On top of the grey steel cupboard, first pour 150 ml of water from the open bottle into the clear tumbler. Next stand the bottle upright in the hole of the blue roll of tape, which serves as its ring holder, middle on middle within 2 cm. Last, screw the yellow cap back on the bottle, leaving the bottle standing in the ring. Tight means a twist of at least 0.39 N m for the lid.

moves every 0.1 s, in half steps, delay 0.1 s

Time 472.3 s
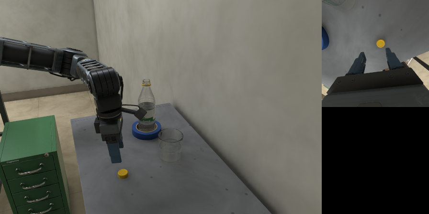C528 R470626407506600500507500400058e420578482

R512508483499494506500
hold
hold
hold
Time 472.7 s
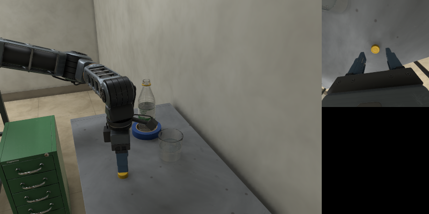C528 R474629403500600501512501401058e425579476

R499498498
hold
R497498500
R497498500
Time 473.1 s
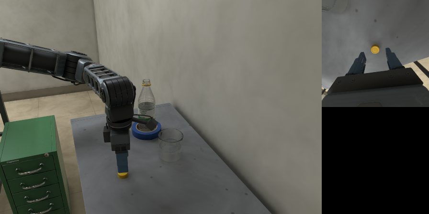C528 R474629403500600501512501401058e425579476

hold
hold
R497514500
R496530501
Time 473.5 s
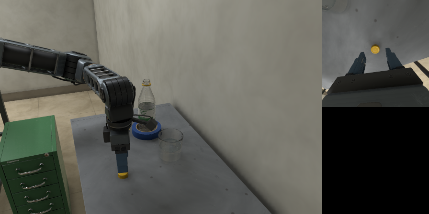C528 R474629403500600501512501401058e424579476

R496532501
R497528500
R497524500497500500500
R496520498
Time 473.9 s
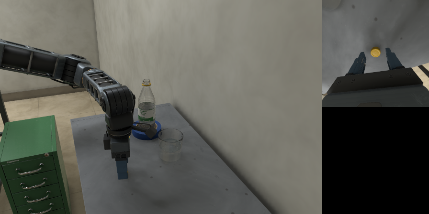C528 R473635403500600501512501401058e423582476

R498512497500500500500
R499502498
hold
R499496498500500500460
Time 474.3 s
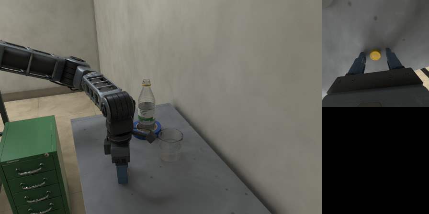C528 R473639403500600500512500401058e422584476

R499496498500500500460
R499496498500500500460
hold
R499496498502500499460
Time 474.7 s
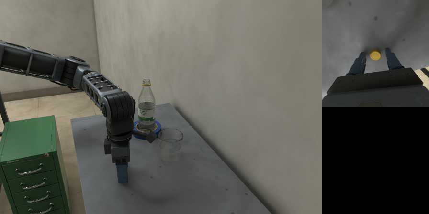C528 R473639403500600500512500401053e422584476

R497496500502500499460
R497498500500500500465
hold
hold
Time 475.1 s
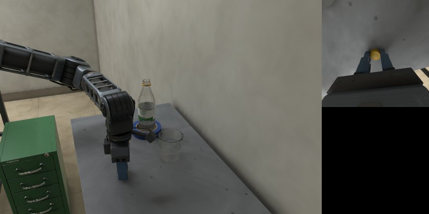C528 R473639403500600500512500401031e422584476

R499498498
hold
hold
R500468503500486500500
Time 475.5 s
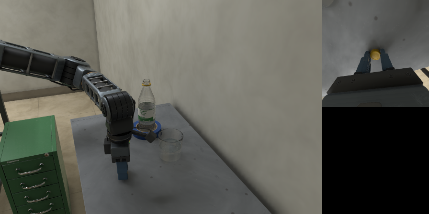C528 R473639403500600500512500401030e422584476

R502436509500472500500
R502416519499460498500e510446523
R505408529499452498500e512418534
R508406542500448500500e502418539
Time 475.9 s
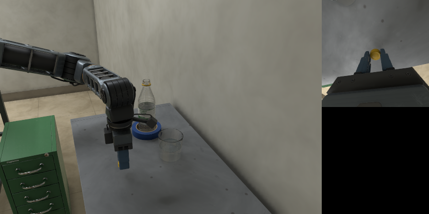C528 R474628405500600500531500405030e423578479

R511412553498448501500e496420537
R513418561498446501500e485422542
R515422567500444500500e481434538
R515424567500444500500e479428534
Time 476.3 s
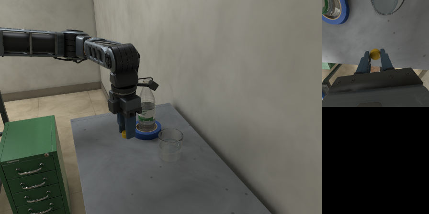C528 R477609417500600500566500425030e422560488

R515422567500446500500e476424534
R515422567500446500500e475442527
R515426567500444500500
R517434570502442499500
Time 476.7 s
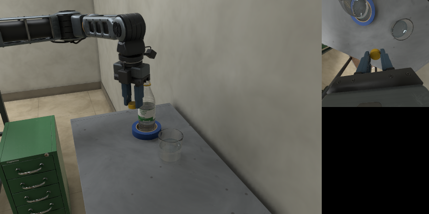C528 R480592433500600500591500459030e417545495

R515446574500438500500e470434521
R516454572500436500500e474442518
R514464570502438499500e480472513
R515480564500442497500e480484513
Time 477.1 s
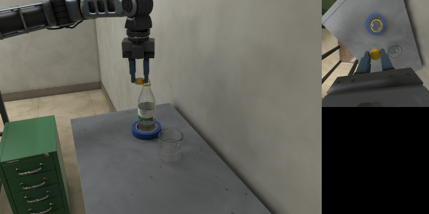C528 R484580449500600500600500506030e411534499

R513490559499446498500e483490511
R509490544500458500500e492498506
R506494531502470499500e494500505
R503498513502484499500
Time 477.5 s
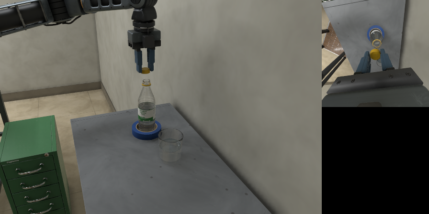C528 R487577462500600500590500544030e408531501

R500498503
R499496498500500500500
hold
hold
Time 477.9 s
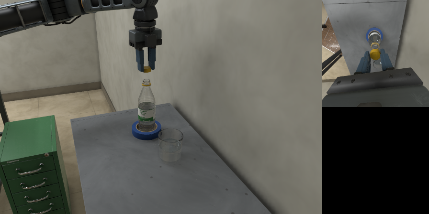C528 R488578464500600500586500551030e408531502

hold
R498496497
hold
R498496497
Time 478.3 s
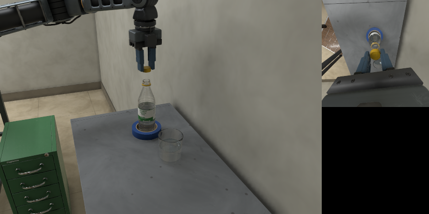C528 R488578464500600500586500551030e407531502

hold
hold
R497516500
R498532501
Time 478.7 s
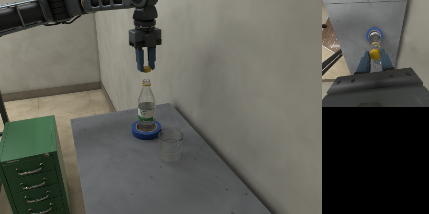C528 R488578464500600500586500551030e407531502

R498534501
R497524500
R498512497
R499502498
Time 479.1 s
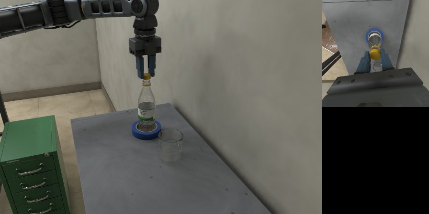C528 R488584464500600500586500551030e407535502

hold
hold
hold
hold
